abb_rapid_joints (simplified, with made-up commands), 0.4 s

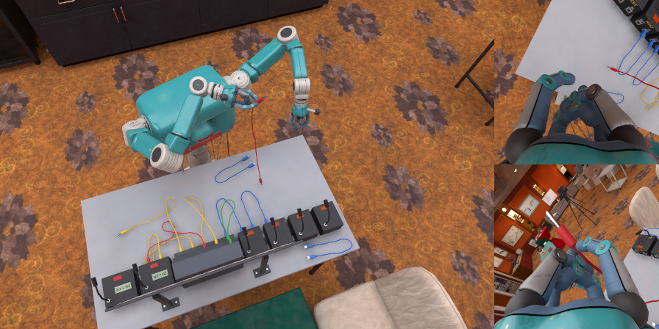R joints 116 21 -37 102 -135 83 64, 353 141 660, 73 67 -10, -7 -6 -100, 0, tips 0 18 96, 8 0 122, 0 -16 67, -7 0 121. L joints 82 118 -73 130 -71 62 7, 359 411 290, 37 -18 -91, 83 -38 41, 0, tips 0 -18 95, 12 0 123, 0 16 67, -12 0 123. Torso joints 501. Base. Camera 980 -332 1659, -38 27 -88, 56 83 1
T_ROB_R: MoveAbsJ [116.0,20.8,-37.4,102.1,-135.3,83.4,64.1], v10, fine, tool0;
T_ROB_R: g_MoveTo 0.0;
T_ROB_R: Set_thumb [0.0,18.1,95.5];
T_ROB_R: Set_index [8.0,0.0,121.5];
T_ROB_R: Set_middle [0.0,-15.8,67.1];
T_ROB_R: Set_ring [-7.1,0.0,121.2];
T_ROB_L: MoveAbsJ [81.7,117.5,-72.7,129.9,-71.0,62.4,6.6], v10, fine, tool0;
T_ROB_L: g_MoveTo 0.0;
T_ROB_L: Set_thumb [0.0,-17.9,95.3];
T_ROB_L: Set_index [11.9,0.0,123.1];
T_ROB_L: Set_middle [0.0,15.9,66.8];
T_ROB_L: Set_ring [-12.2,0.0,122.9];
Set_torso [501.2];
Set_base [0.0,0.0,0.0];

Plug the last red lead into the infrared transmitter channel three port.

T_ROB_R: MoveAbsJ [116.0,21.1,-37.0,102.9,-134.8,83.8,64.3], v20, fine, tool0;
T_ROB_R: Set_thumb [0.0,23.4,85.4];
T_ROB_R: Set_index [-2.5,0.0,114.9];
T_ROB_R: Set_middle [0.0,-15.9,75.4];
T_ROB_R: Set_ring [1.8,0.0,116.3];
T_ROB_L: Set_thumb [0.0,-23.1,85.4];
T_ROB_L: Set_index [12.2,0.0,122.4];
T_ROB_L: Set_middle [0.0,15.8,75.0];
T_ROB_L: Set_ring [-11.6,0.0,122.4];
